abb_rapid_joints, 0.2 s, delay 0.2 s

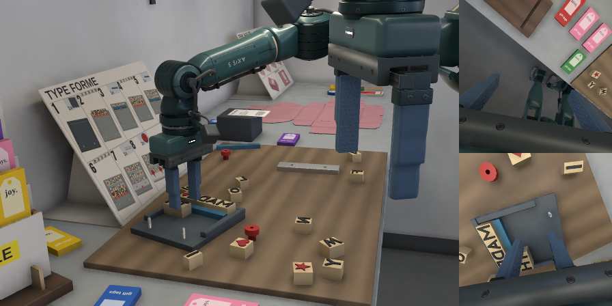R joints 95 23 -106 66 -80 79 -103, 578 -152 84, 0 0 -100, 59 81 0, 40. L joints -21 125 41 118 126 -87 56, 353 269 289, 0 0 -100, 18 -98 0, 110. Torso joints 371. Base. Camera 454 699 430, 5 -95 -30, -100 -4 -3
T_ROB_R: MoveAbsJ [94.7,23.0,-105.7,65.8,-80.4,79.1,-102.5], vmax, fine, tool0;
T_ROB_R: g_MoveTo 39.7;
T_ROB_L: MoveAbsJ [-21.0,125.3,41.4,117.7,126.0,-87.4,56.2], vmax, fine, tool0;
T_ROB_L: g_MoveTo 110.0;
Set_torso [371.0];
Set_base [0.0,0.0,0.0];

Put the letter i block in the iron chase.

T_ROB_R: MoveAbsJ [94.2,12.0,-104.7,64.9,-80.6,79.4,-86.7], vmax, fine, tool0;
Set_base [-0.1,-0.1,0.0];
